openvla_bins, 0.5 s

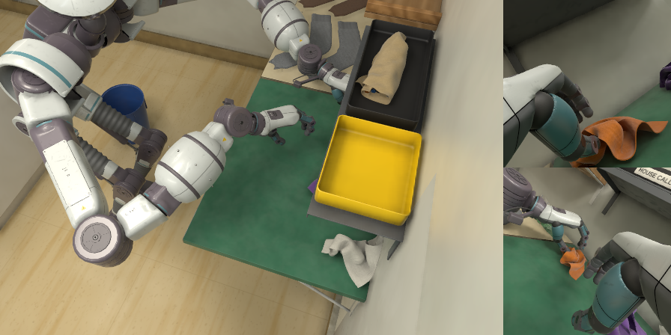R 127 -103 1292, 37 41 83, 87 -47 -16, 60, tips 21 18 153, 30 99 155, 6 98 155. L 362 -184 1401, 53 79 31, -51 1 86, 34, tips 22 -30 153, 30 -84 155, 6 -84 154. Base. Camera 1918, -1 -56 -83

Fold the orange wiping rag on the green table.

128 128 128 128 128 128 129 128 128 128 128 128 128 128 128 128 127 130 133 132 126 130 39 128 123 128 128 135 128 128 134 128 128 128 128
